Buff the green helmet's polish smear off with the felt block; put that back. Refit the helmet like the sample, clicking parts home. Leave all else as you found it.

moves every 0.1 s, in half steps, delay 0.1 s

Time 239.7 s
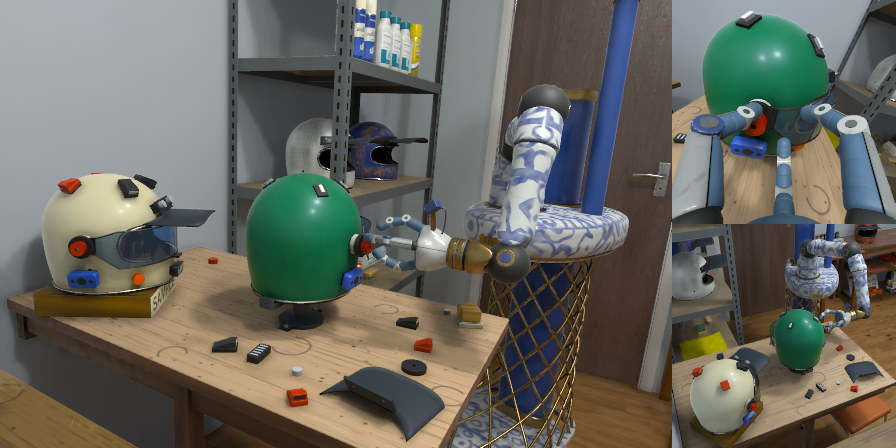C512 R527556482413501550548527583049t500463648i526515647m474515647e603488490

R499548494t500510498
R491552480t500505499
R490522485t500497501
Rt500495502
Rt500494502
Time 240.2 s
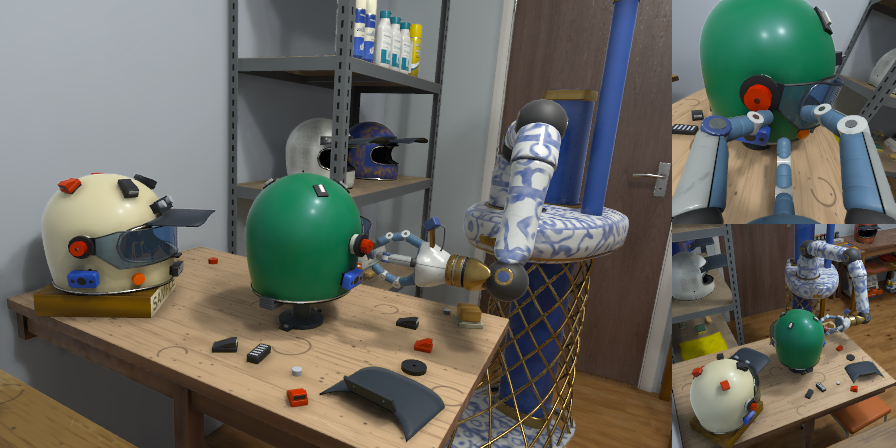C512 R527564482414501551549527583039t500477645i526515647m474515647e602495488

Rt500493502
Rt500492502
Rt500491502
Rt500490502
Rt500490502
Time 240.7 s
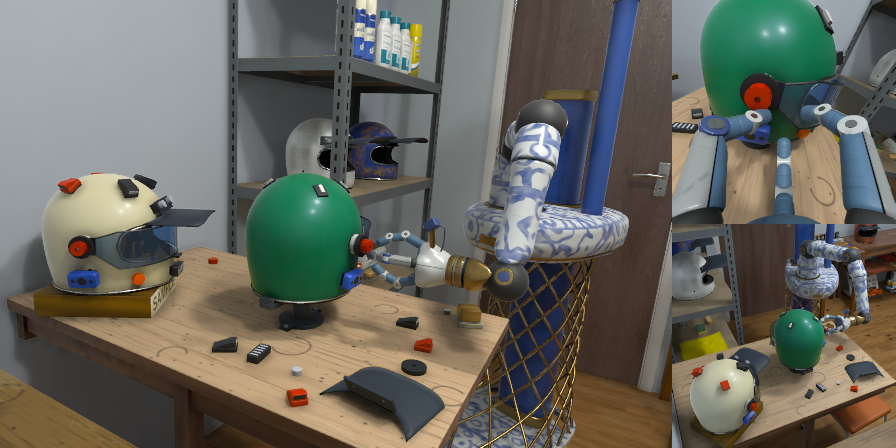C512 R527564482414502550549526583041t500475645i526515647m474515647e602495489

Rt500490503
R496496495t500490503
R489494485t500490503
R482490475t500489502
R482482475
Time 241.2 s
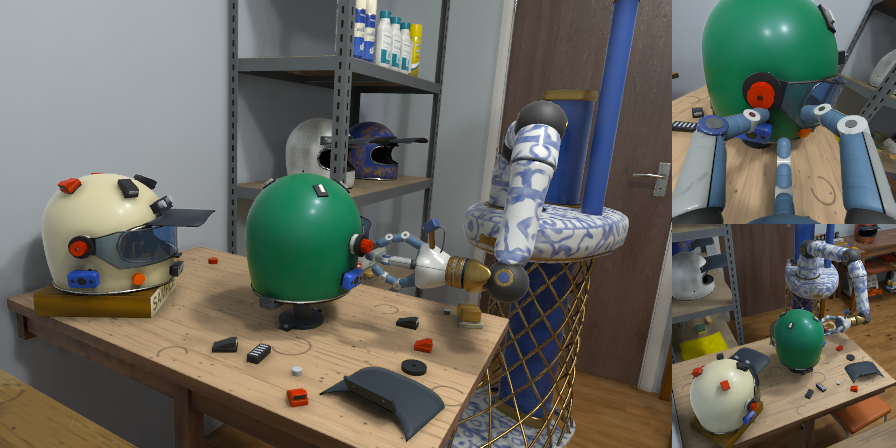C512 R526564480414502550549526583043t500471646i526515647m474515647e602496488

R488472484
R496468495t500503500
R503470505t500507499
R510476515t500507499
R514484524
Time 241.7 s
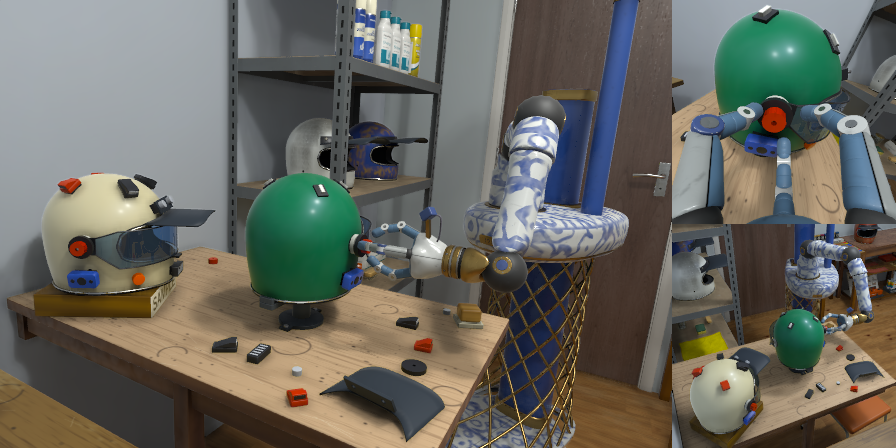C512 R524558477414502550549526583047t500465648i526515647m474515647e601492489

R516498530t500504499
R516514528
R511530519t500507498
R505540506t500508498
R496548491t500506498
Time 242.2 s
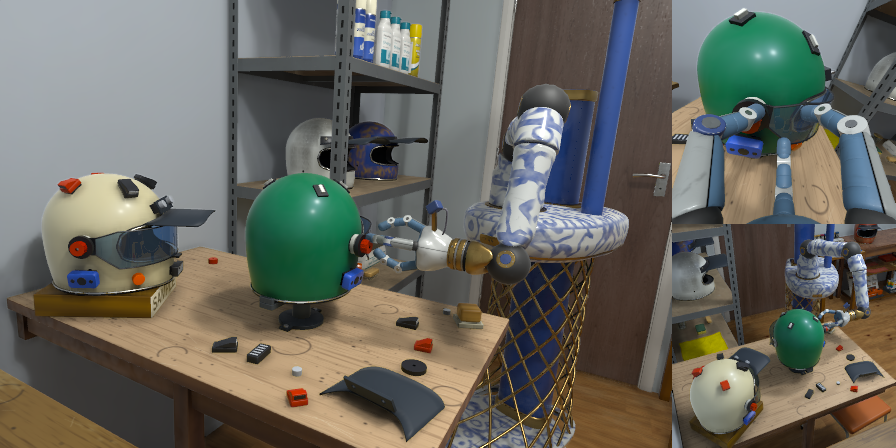C512 R527556484414500550548529583045t500468647i526515647m474515647e602488490

R487536477
R485516474t500494502
R483500473t500492503
R483484473t500490503
R485472478t500489504
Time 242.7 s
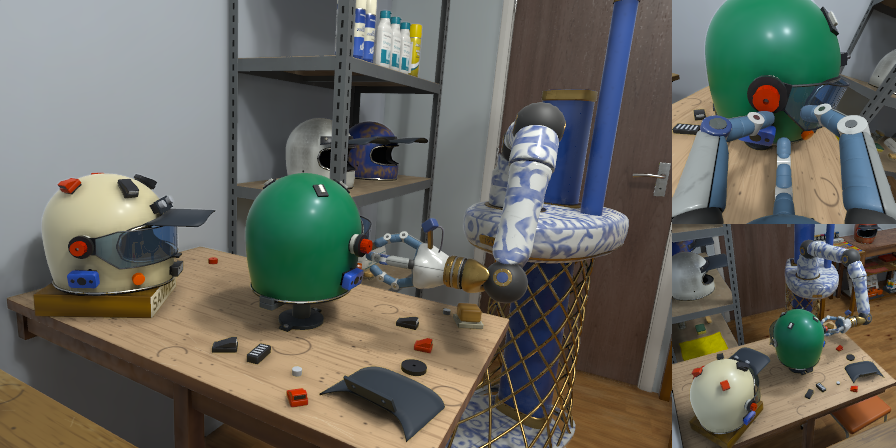C512 R525564479414502551549526583038t500478644i526515647m474515647e601497489

R487466482t500490503
R489474485
R493486490t500501500
R498496496t500503499
hold
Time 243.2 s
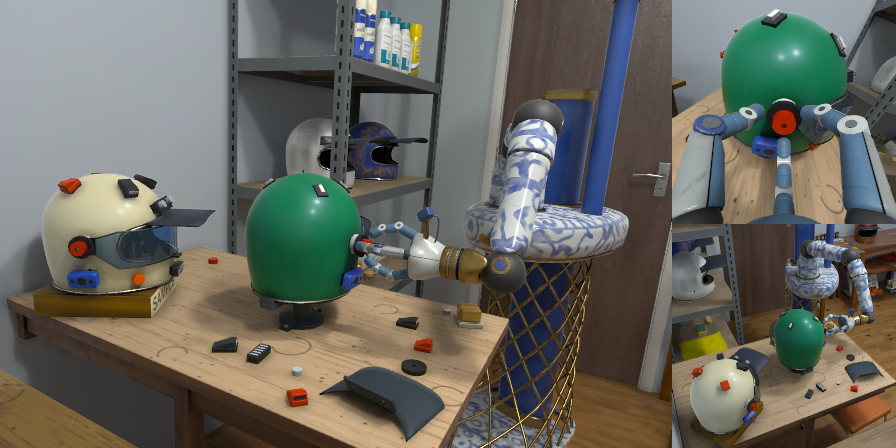C512 R522558474414502551549526583046t500467648i526515647m474515647e600495489

hold
Rt500501500
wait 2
Rt500501500i499500500m501500500
R498498501t500507500i494497500m506497500
R498498501501498502500t500512500i489494500m510494500
Rt500513500i489494500m511494500
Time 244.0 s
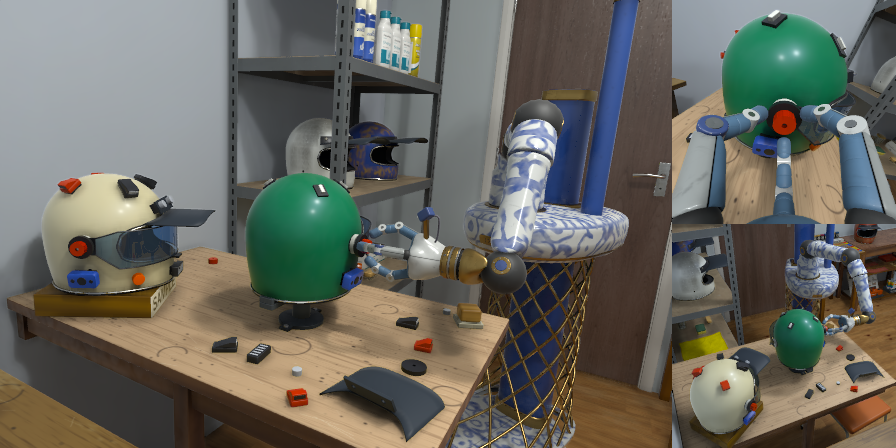C512 R522558474414502550549527583041t500472647i525514647m475514647e600495489

R501500502500500500500t500504499i497498499m503498499
Rt500507496i490494495m510494495
Rt500516491i480488487m520489487
R500500500495500503500t500524487i472484481m528484481
R500500500490500507500m527485482
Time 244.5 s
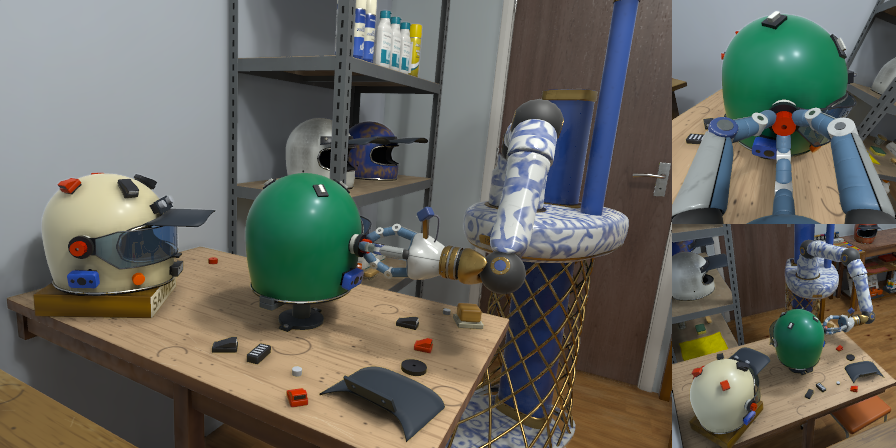C512 R521558475413501550548527583021t500481646i516509646m484509646e600495489

R502500499481500511500t500522488
R502500499472500516500e510500498
R502498499465500519500m525484483
R502498499464500522500
R502498499462500523500
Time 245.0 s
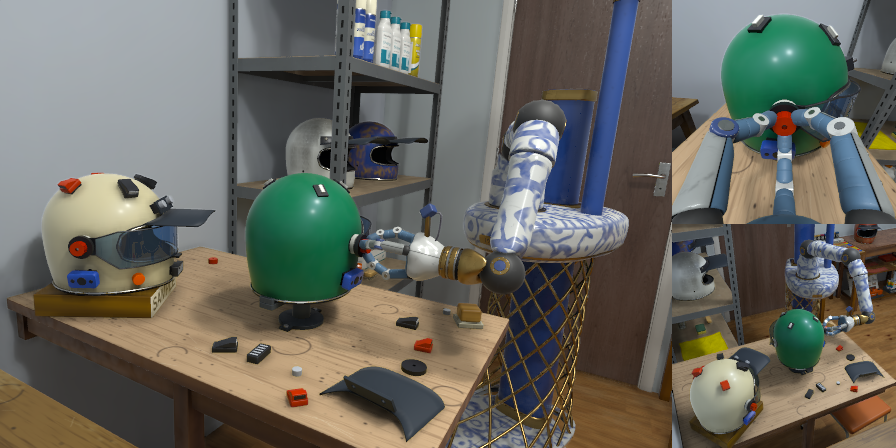C512 R521558474413501550544548576020t500482646i516508646m485510645e601495489

R502500499461500521500
R502500499463500520500
R503498501469500519500
R503498501476500514500
R502500499485500510500
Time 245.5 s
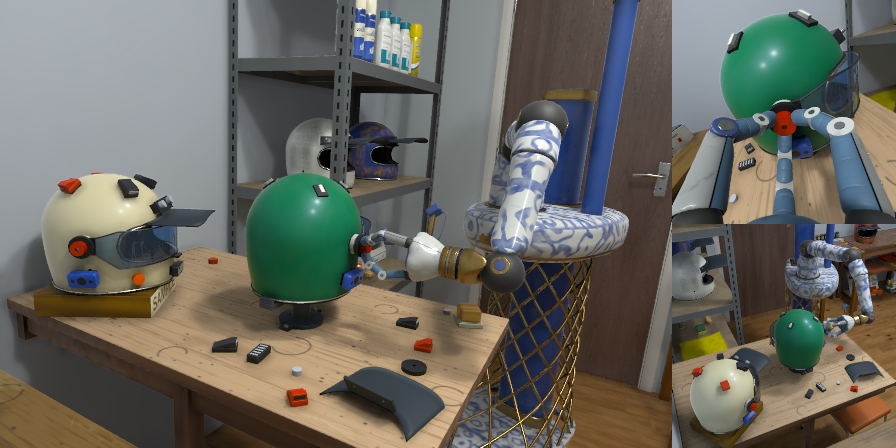C512 R521558474413501550532577555020t500482646i517508646m485510645e602495488

Ri472487482m524483483
hold
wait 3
Rt500511495i484493493m513490493
Rt500499500i499500500m501500500
Ri501500500m499500500
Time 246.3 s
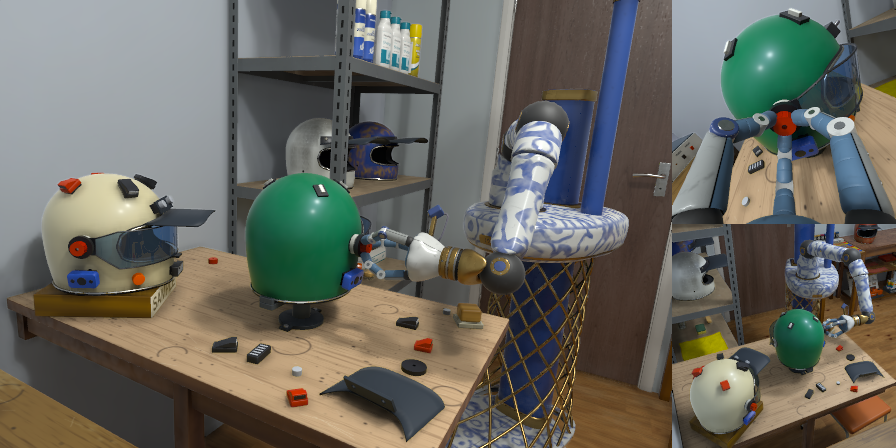C512 R521558474413501550529582549020t500482646i517508646m485510646e603496488

Rt500499500i501501500m499501500
Rt500499499i501501499m499500499
Rt500498499i501501499m498501499
Rt500491500i507505500m492504500
Rm492504501
Rm493503501
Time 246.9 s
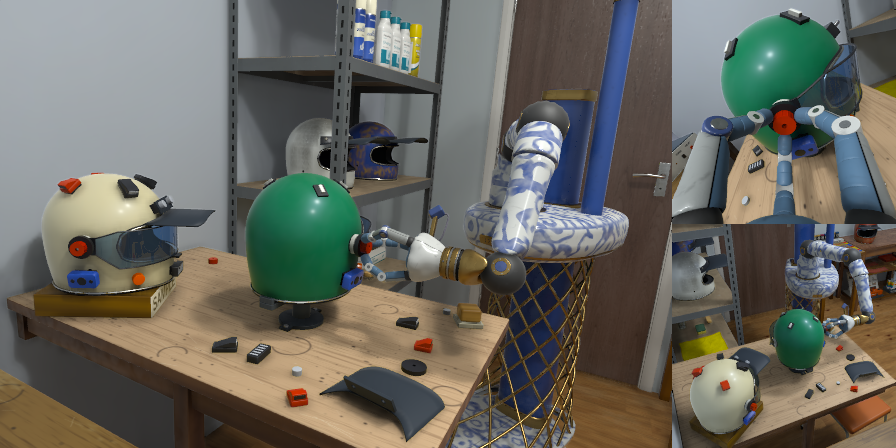C512 R522558474413501550529582549034t500475646i522512646m479513646e603496488

Ri502502500
hold
Rt500499500
hold
R503498501
R505498497
R507500497
R505500497
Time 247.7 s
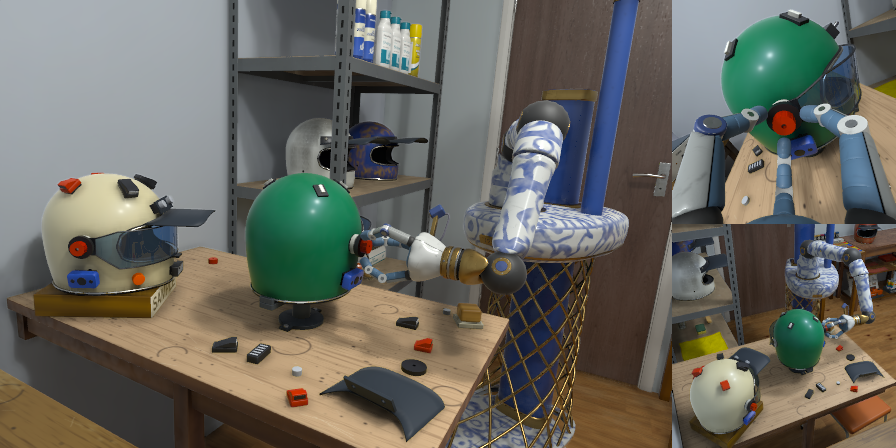C512 R522558474413501550529582549043t500470646i526515646m475515646e603495488

R504500498
hold
hold
hold
hold
R498500501533500480500
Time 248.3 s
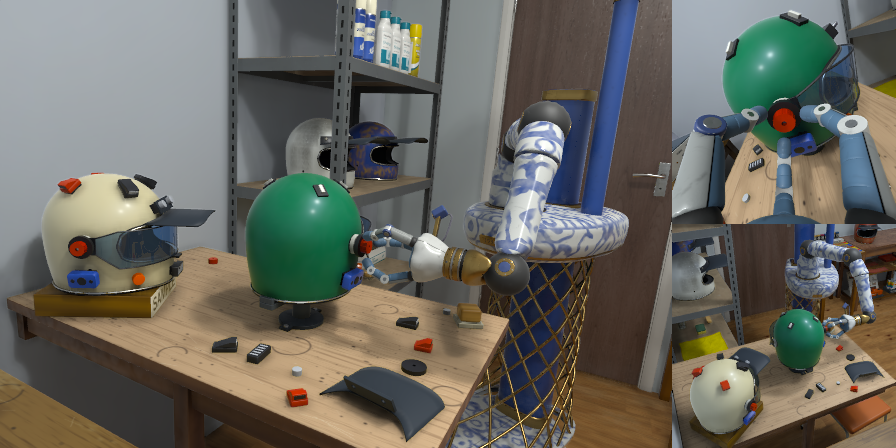C512 R523558474413501550529582549044t500470646i526515646m475515646e603496488

R496500502565500460500
R495500503580500453500
R497498504574500456500
R504496514549500472500
R512492525
